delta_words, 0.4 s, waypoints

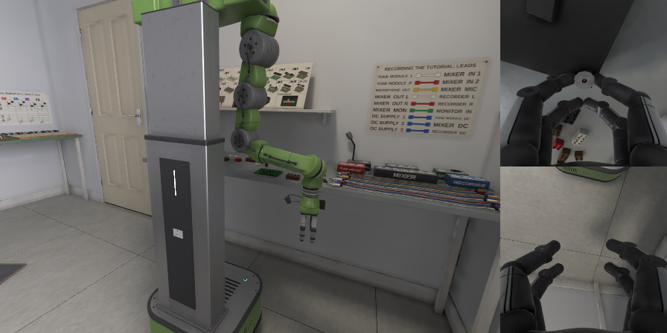R 223 447 781, 0 100 0, 23 0 97, 60, tips 18 -38 147, 18 38 147, -18 38 147, -18 -38 147. L -334 241 1555, 8 100 -1, 14 0 99, 21, tips 19 19 147, 18 -18 146, -18 -8 143, -18 8 143. Base. Camera 1107, 1 24 97, 100 -2 0

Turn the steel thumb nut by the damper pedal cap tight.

R right 0t500500500i500500500m500500500r500500500 L left 6 near 12 cw 46 close 14t500496499i500504499m500496501r500504501 B500500500
